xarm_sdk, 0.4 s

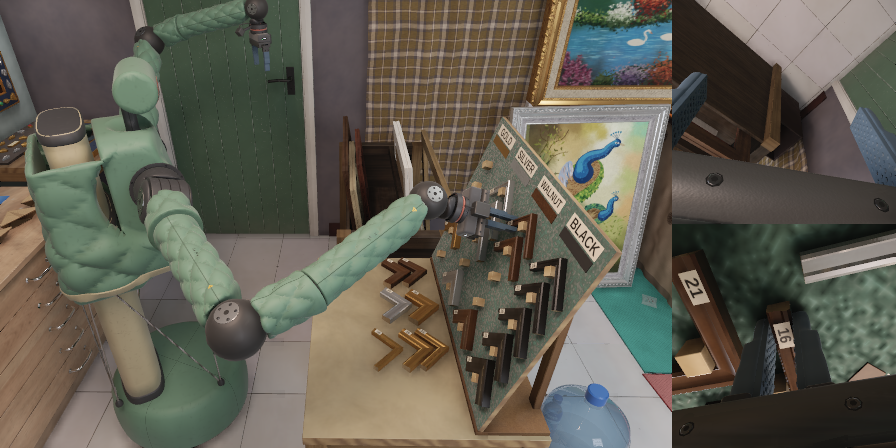R 758 -834 1109, 83 -47 -30, 53 52 67, 15. L 609 376 1240, 0 0 -100, 0 100 0, 110. Base. Camera -27 -1444 1689, 40 75 -54, 88 -47 -1
right.set_servo_cartesian([757.7, -834.2, 1109.2, 113.7, 42.7, 77.3])
right.set_gripper_position(115)
left.set_servo_cartesian([608.9, 376.4, 1240.2, 179.9, -0.1, -179.9])
left.set_gripper_position(850)
base.move(0.0, 0.0, 0.0)

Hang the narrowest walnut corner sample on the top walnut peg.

right.set_servo_cartesian([757.2, -834.3, 1109.0, 113.7, 42.7, 77.3])
right.set_gripper_position(292)
left.set_servo_cartesian([608.6, 376.2, 1240.4, 180.0, -0.1, -179.9])
base.move(0.1, 0.0, 0.0)
